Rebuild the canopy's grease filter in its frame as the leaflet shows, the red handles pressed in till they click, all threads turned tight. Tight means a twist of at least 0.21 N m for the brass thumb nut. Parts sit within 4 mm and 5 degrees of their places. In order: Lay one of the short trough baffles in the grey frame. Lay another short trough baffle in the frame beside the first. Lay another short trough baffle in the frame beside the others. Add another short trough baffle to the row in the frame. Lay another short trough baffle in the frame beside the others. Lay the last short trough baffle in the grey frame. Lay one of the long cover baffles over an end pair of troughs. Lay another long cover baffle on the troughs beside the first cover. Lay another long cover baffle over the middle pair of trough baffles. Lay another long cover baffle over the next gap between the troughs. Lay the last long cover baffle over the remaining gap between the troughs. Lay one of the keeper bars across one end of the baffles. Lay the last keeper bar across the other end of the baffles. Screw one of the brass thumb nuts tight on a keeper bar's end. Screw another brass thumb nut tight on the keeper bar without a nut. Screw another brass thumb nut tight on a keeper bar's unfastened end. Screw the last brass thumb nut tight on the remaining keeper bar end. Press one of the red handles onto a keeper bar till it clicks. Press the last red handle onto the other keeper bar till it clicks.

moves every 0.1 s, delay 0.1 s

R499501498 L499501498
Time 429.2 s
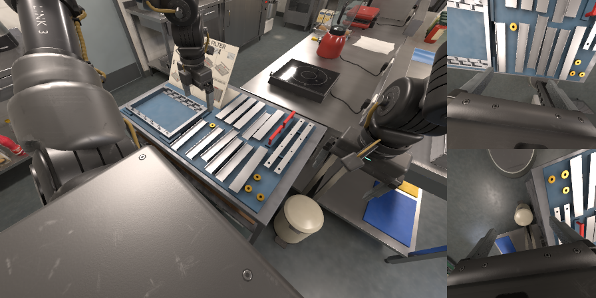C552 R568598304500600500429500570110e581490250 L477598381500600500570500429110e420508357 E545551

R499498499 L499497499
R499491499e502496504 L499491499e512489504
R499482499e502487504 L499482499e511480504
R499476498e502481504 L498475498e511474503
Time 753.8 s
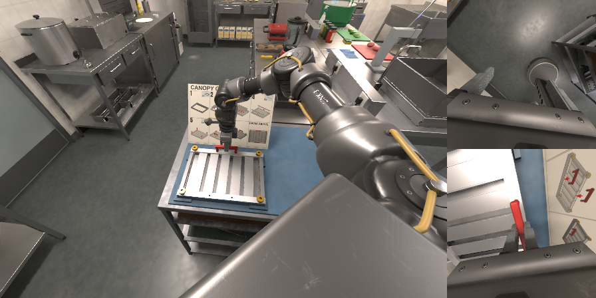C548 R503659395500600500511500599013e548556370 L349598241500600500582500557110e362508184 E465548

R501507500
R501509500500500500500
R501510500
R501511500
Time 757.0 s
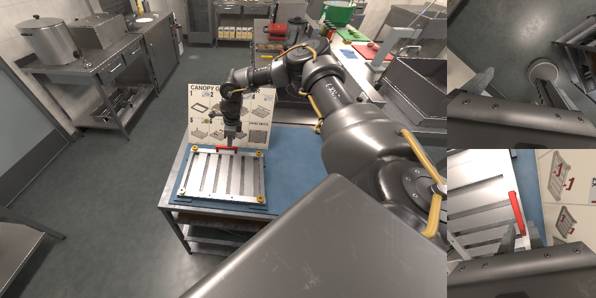C548 R507650395499600501513500599026e555550370 L349598241500600500582500557110e362508184 E465548

R546500507502516505500
R554502508502518506500
R557502508502518506500
R557502509502518505500
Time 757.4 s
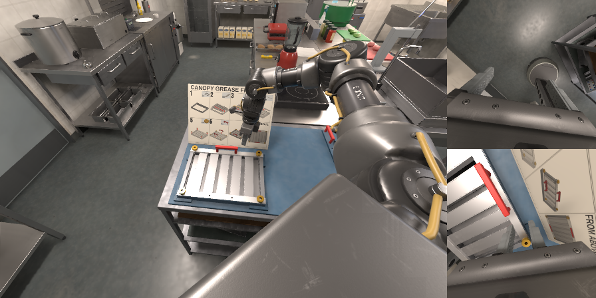C548 R527650398492600504537499593030e575551366 L349598241500600500582500557110e362508184 E465548

R556501510502517505500
R554501512503517505500
R552501512504517504500e541503478
R553502513505517503500e535503477
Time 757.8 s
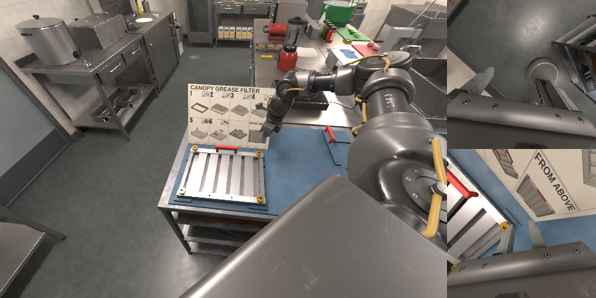C548 R550650403486598511558499581030e596553358 L349598241500600500582500557110e362508184 E465548

R553502514506518503500e533503477
R555502515506519503500
R556501516506519502500
R557501517506518502500
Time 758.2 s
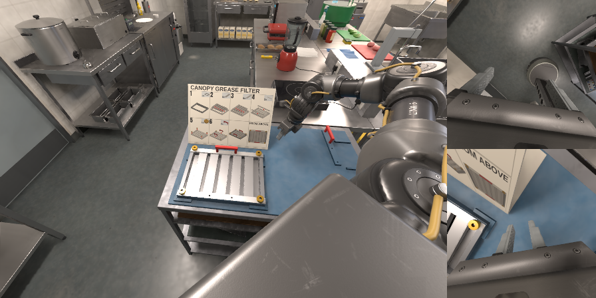C548 R569651408486597520575497566030e609555348 L349598241500600500582500557110e362508184 E465548

R556501518506518503500
R556501517506518503500
R557501517506518502500
R557501517506518502500
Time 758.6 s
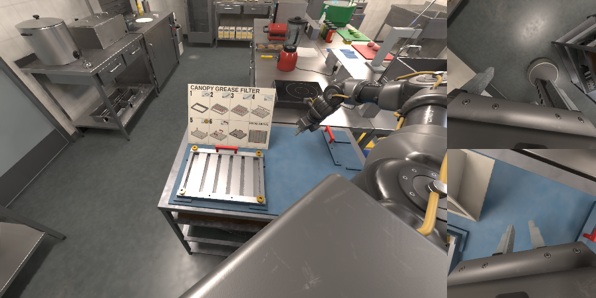C548 R595652415490594532591496541030e618557341 L349598241500600500582500557110e362508184 E465548

R557501517506518502500
R556501516506518502500
R557501517506518502500
R556501516506518502500
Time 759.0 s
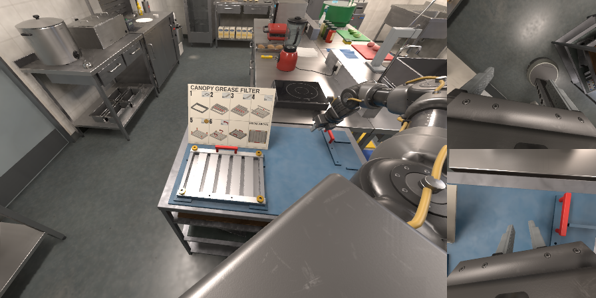C548 R616652421495591541598497519030e620558338 L349598241500600500582500557110e362508184 E465548

R552502515506518502500
R543502513506515502500
R531503509504511501500
R519506506503507500500
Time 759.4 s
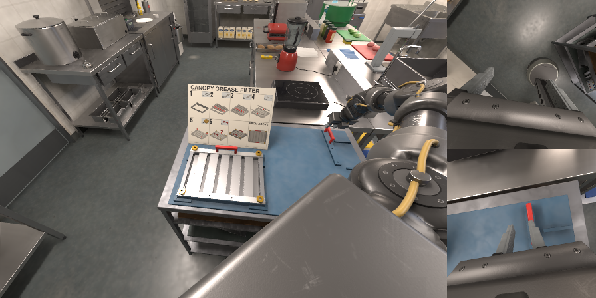C548 R639653428503587549600500493030e617561341 L349598241500600500582500557110e362508184 E465548

R511510504
R506510502
R503506500500500500500
hold
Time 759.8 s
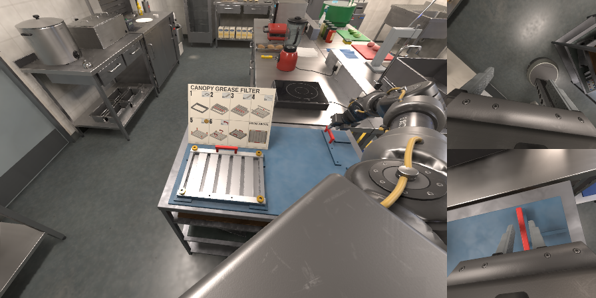C548 R643656429506587550599500489030e614565343 L349598241500600500582500557110e362508184 E465548

hold
hold
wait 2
R499499500
hold
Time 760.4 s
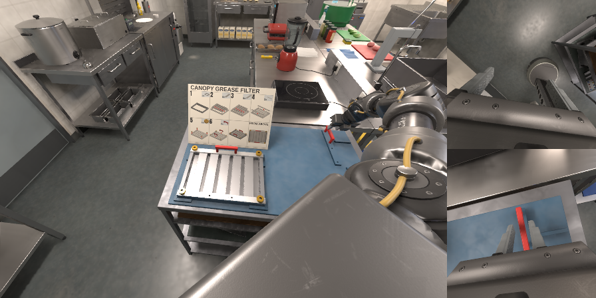C548 R643657429506587550599500489030e614566343 L349598241500600500582500557110e362508184 E465548

hold
hold
R500507500
R500514501
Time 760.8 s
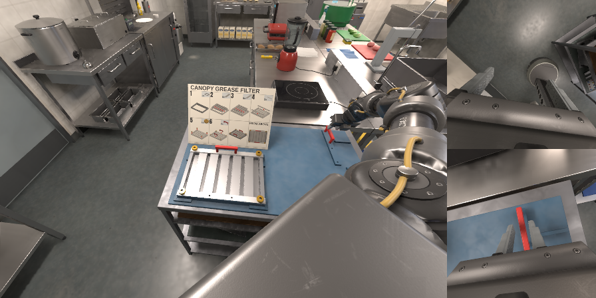C548 R643656429506587550599500489030e614565343 L349598241500600500582500557110e362508184 E465548

R500517501
R500517501
R500516500
R500514500
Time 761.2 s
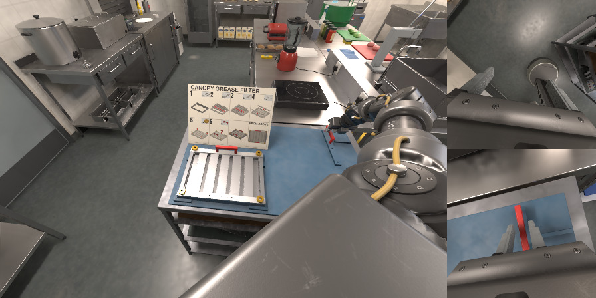C548 R643662429505587550599500489030e611571345 L349598241500600500582500557110e362508184 E465548

hold
R500503500
hold
hold
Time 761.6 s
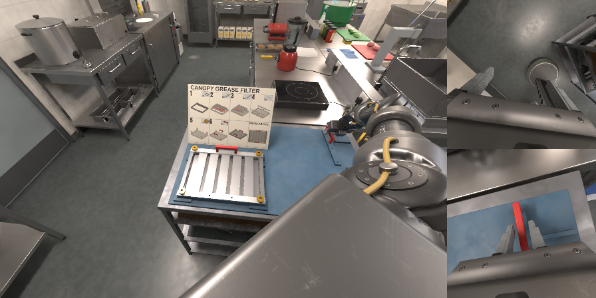C548 R643666430505587550599500489030e609575346 L349598241500600500582500557110e362508184 E465548

hold
R500499499500500500470
hold
hold
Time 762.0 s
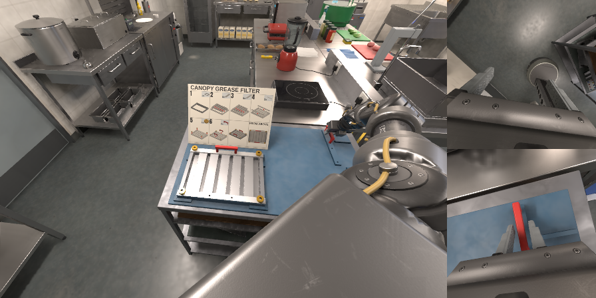C548 R643666429505587550599500489030e609575346 L349598241500600500582500557110e362508184 E465548

hold
hold
hold
R500493500
R500481501
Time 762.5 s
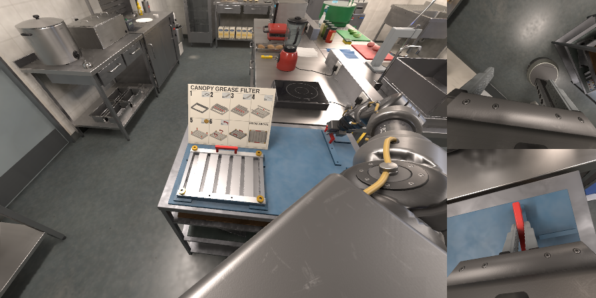C548 R643666429506587550599500489013e609575346 L349598241500600500582500557110e362508184 E465548

R499471499
R496469497
R489474492500498500500
R479482487500493500500
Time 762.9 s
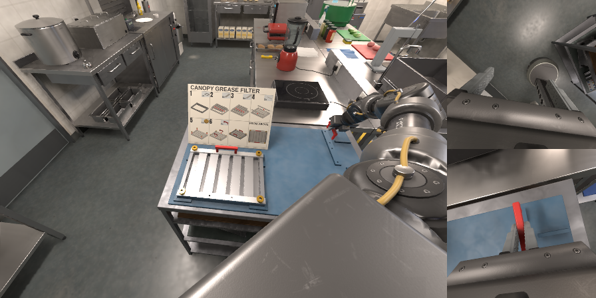C548 R643658429506586550599500489013e615565343 L349598241500600500582500557110e362508184 E465548

R468490480499489500500
R457496474499486501500
R451499470500485501500
R448500468500484501500
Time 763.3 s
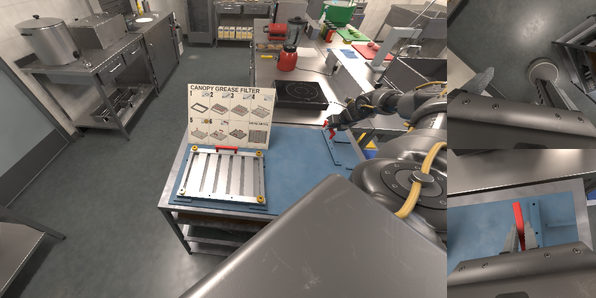C548 R633652423501587550600499499013e624559333 L349598241500600500582500557110e362508184 E465548

R448500467500484501500
R448500467500485500500
R449500468499485500500e508499486
R448501468499484501500e506501488
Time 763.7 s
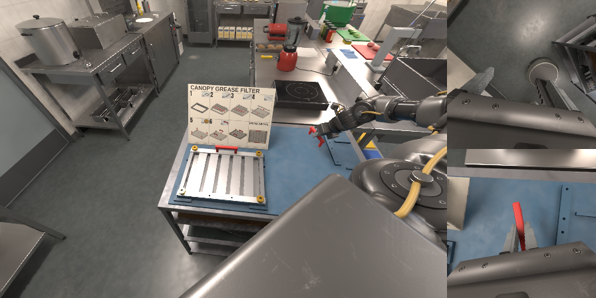C548 R612651410490586549598500521013e631556324 L349598241500600500582500557110e362508184 E465548

R449501468499484501500
R449500468500484501500
R449501467500485500500
R448501467500485501500
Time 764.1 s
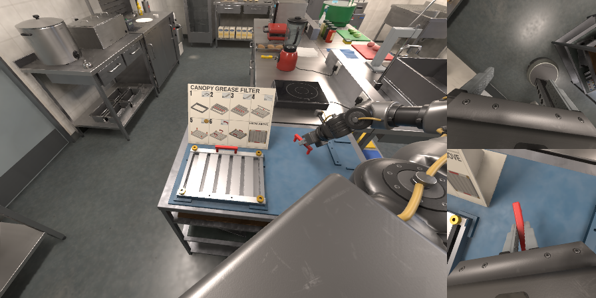C548 R591651397479587545591500542013e632556321 L349598241500600500582500557110e362508184 E465548

R449500467499485501500
R450500467499484500500
R449500467500484500500
R449500467500484500500
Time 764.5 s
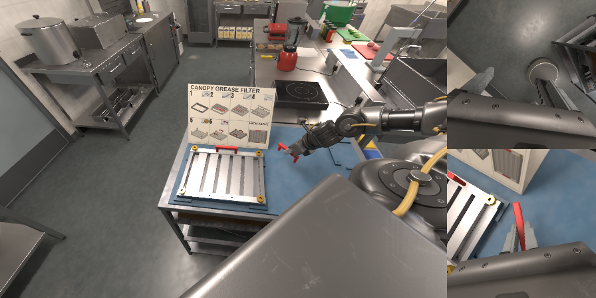C548 R568651382469587539578500563013e631556324 L349598241500600500582500557110e362508184 E465548

R449500467499485501500
R450500467499485500500
R450500467500485500500
R450500467500484500500
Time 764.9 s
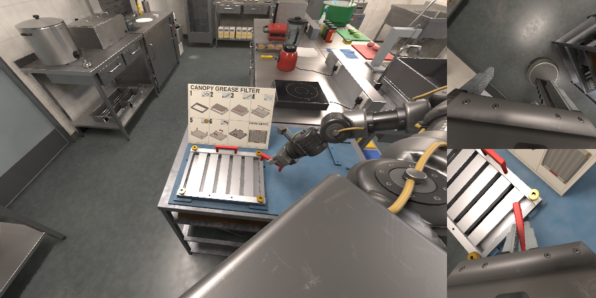C548 R547651368461587531562500578013e626558332 L349598241500600500582500557110e362508184 E465548

R450500466500484501500e470508531
R450500466500485500500
R450499468500485500500
R450500466499485500500
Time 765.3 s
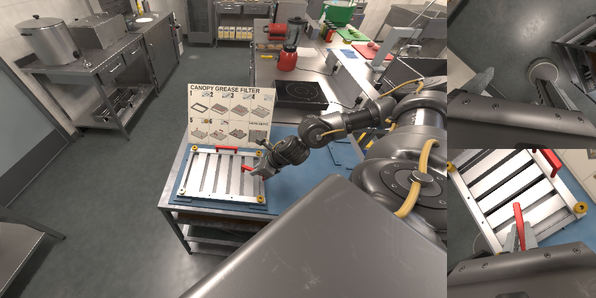C548 R526651355455587522544500590013e614561344 L349598241500600500582500557110e362508184 E465548

R451500467499485500500
R451500467500484500500e443509532
R456501470500485500500e445507527
R465502475500488501500e454506518
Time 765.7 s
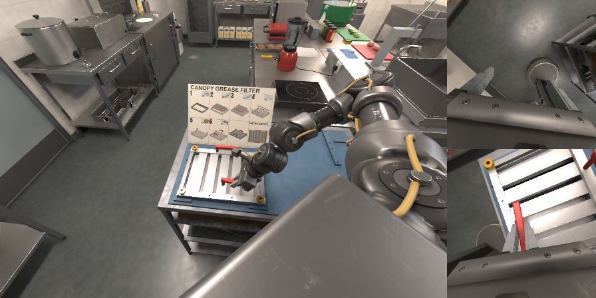C548 R506651341452587511523500597013e593566358 L349598241500600500582500557110e362508184 E465548

R476506483500492501500e468508510
R487511491e483511504
R494510496e492509501
R499506498e497506499
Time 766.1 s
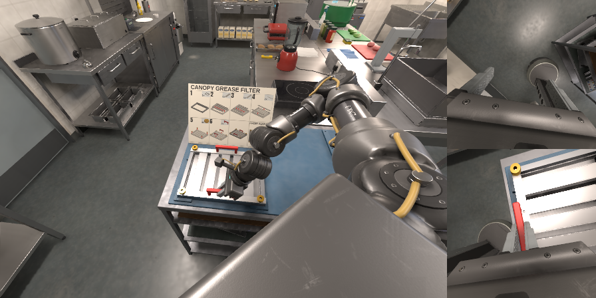C548 R495654334450587506511500599013e579569364 L349598241500600500582500557110e362508184 E465548

R500502499500500500500e500502500
R500500500e500500500
hold
hold
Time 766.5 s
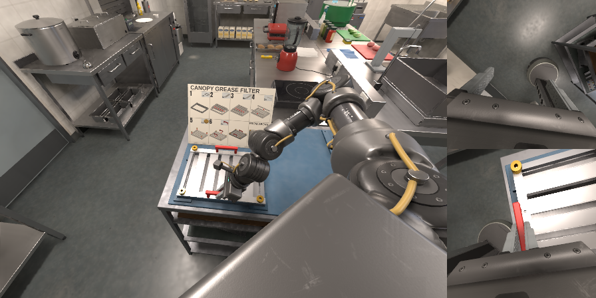C548 R494656333450586505511500599013e578571364 L349598241500600500582500557110e361508184 E465548

R501501503
R502502506
R502502508
R501502507
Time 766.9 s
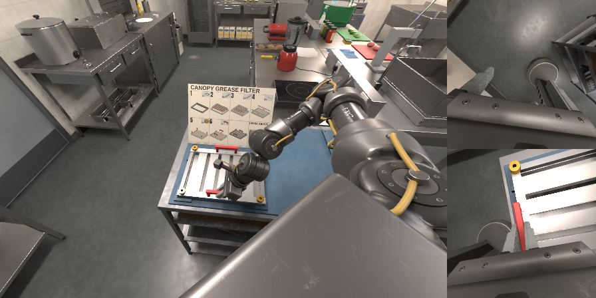C548 R494656334450587506511500599013e579570364 L349598241500600500582500557110e362508184 E465548

R501503504
R500503501
R500504500
R500504500
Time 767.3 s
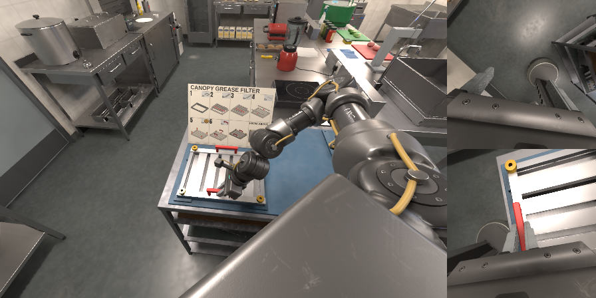C548 R495657336450587505511500599013e580571363 L349598241500600500582500557110e362508184 E465548

R500505500
R500505500
hold
hold
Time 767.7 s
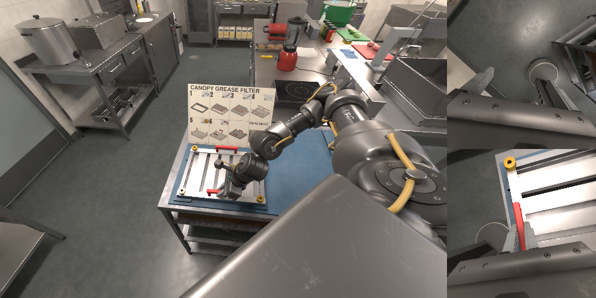C548 R495659336450587506511500599013e580572363 L349598241500600500582500557110e362508184 E465548

R500503500
R500505500
R500507500
R500509500
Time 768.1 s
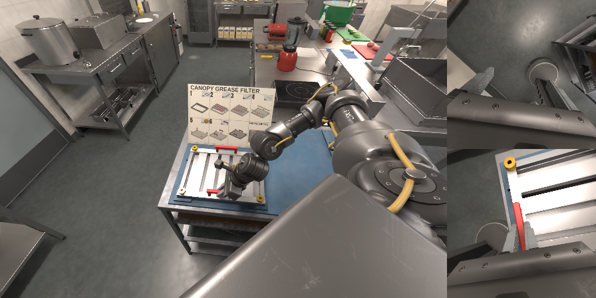C548 R495659337450586506511500599013e580572363 L349598241500600500582500557110e362508184 E465548

R500510500
R499510500
R499510500
hold
R499507500
R499503500
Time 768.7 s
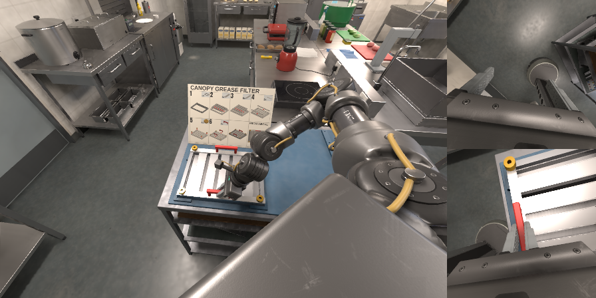C548 R494659337450586506511500599013e580573363 L349598241500600500582500557110e361508185 E465548

R499501500
R499498500
hold
hold
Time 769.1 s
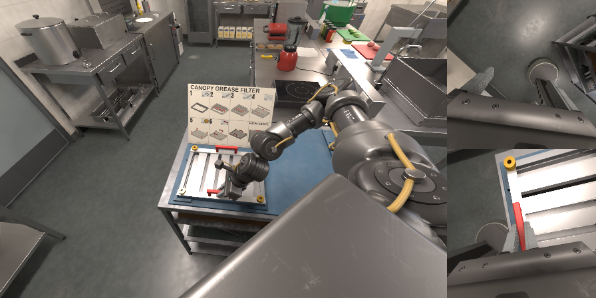C548 R495659336450586506511500599013e580572363 L349598241500600500582500557110e362508184 E465548

R500500500500500500500
hold
hold
hold
R500500500500500500513
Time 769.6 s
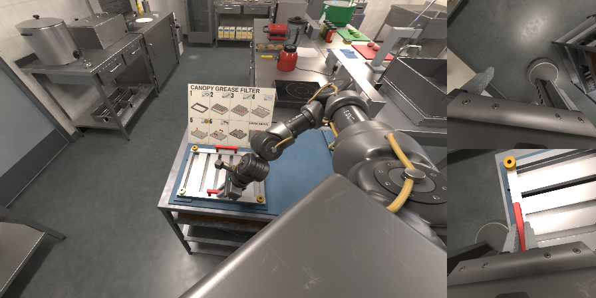C548 R495659336450586506511500599013e581573363 L349598241500600500582500557110e362508184 E465548

hold
hold
hold
R500499499
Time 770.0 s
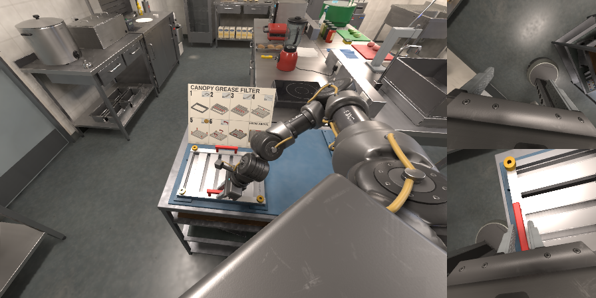C548 R495659336450586506511500599026e581573363 L349598241500600500582500557110e362508184 E465548

R500490499
R500478500
R499468502
R499463503
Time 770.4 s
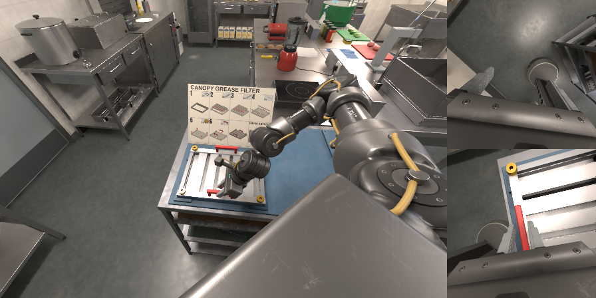C548 R495653336450586506511500599026e581570363 L349598241500600500582500557110e362508184 E465548

R500462511499500499500
R500462522499500499540
R500465530500500499540e510469498
R500470531500500500540e510473497
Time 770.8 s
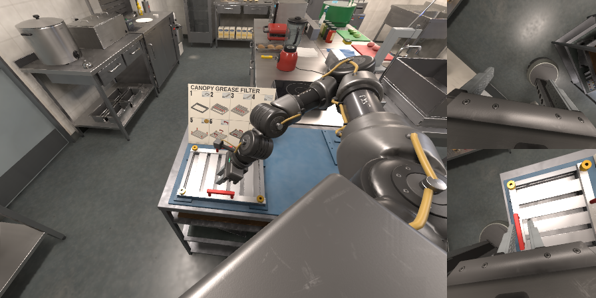C548 R495638342450587505511500599026e583558364 L349598241500600500582500557110e362508184 E465548

R500477526500500500540e509481496
R499484519500500500527
R499491510
hold
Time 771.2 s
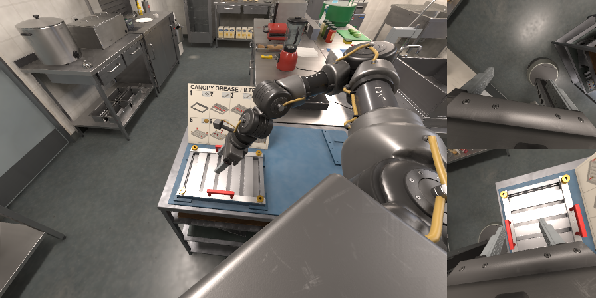C548 R494629352450587505511500599070e586549362 L349598241500600500582500557110e362508184 E465548

R500500500
hold
hold
hold
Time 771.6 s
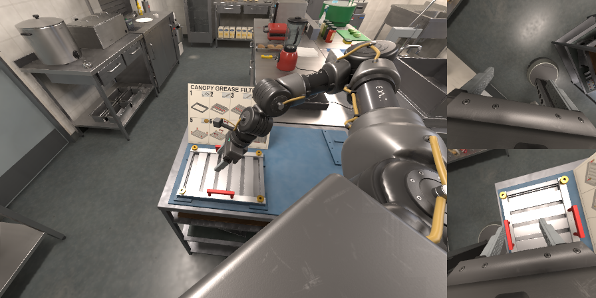C548 R494629352450587505511500599070e586549362 L349598241500600500582500557110e362508184 E465548

hold
hold
hold
hold
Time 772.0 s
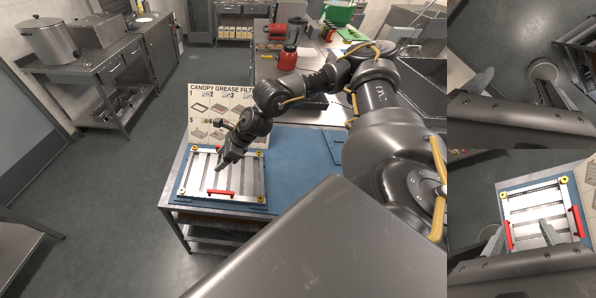C548 R494629352450587505511500599070e586549362 L349598241500600500582500557110e362508184 E465548

done
